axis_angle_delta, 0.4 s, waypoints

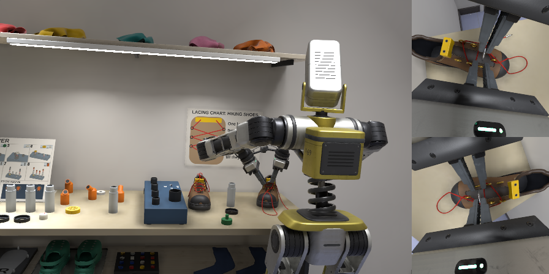R 461 9 127, 24 17 -95, 92 -35 17, 4. L 481 49 113, -8 -59 -80, -92 36 -17, 13. Base. Camera -1269 656 554, 98 -17 -13, -17 -98 6

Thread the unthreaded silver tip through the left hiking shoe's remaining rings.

right position: 0.0 0.1 -1.7; gripper: 0.0
left position: 0.5 1.0 -2.5; rotation: -0.92 0.36 -0.17 10.0; gripper: 1.4
base: 0.0 0.0 0.0
